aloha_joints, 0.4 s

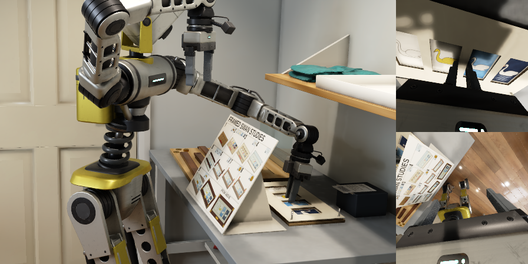R joints 147 43 -107 114 -44 97 -113, 303 -157 435, 0 0 -100, 0 -100 0, 110. L joints 60 41 -75 73 -99 83 65, 476 248 25, -16 -12 -98, 58 -82 1, 19. Torso joints 451. Base. Camera 843 -1549 600, -35 91 -20, 93 37 3
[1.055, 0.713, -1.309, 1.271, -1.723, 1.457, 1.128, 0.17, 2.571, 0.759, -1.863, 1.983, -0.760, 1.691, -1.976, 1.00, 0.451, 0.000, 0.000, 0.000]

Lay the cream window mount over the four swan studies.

[1.051, 0.708, -1.308, 1.253, -1.716, 1.454, 1.115, 0.27, 2.571, 0.759, -1.863, 1.983, -0.760, 1.691, -1.976, 1.00, 0.451, 0.000, 0.000, -0.001]
